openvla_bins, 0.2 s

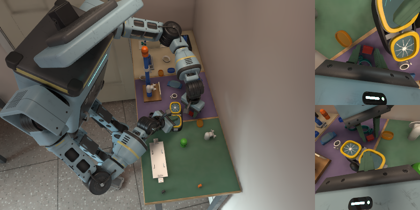R 93 67 1247, 66 -12 74, 63 62 -46, 0. L 178 41 1292, 4 56 83, -76 -52 39, 40. Base. Camera 1122, -3 -56 -83

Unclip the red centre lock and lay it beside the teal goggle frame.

128 128 128 128 128 128 0 128 128 128 128 128 128 92 128 128 128
